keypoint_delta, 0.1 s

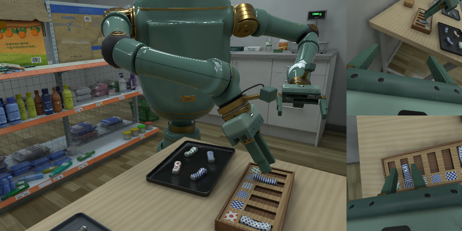R 193 267 481, 48 83 -28, -51 1 -86, 31. L 386 239 734, -32 41 -86, -94 0 34, 110. Camera 330, -1 31 95, 100 3 0

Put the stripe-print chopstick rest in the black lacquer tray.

R501496500491507504491506504 L500500500
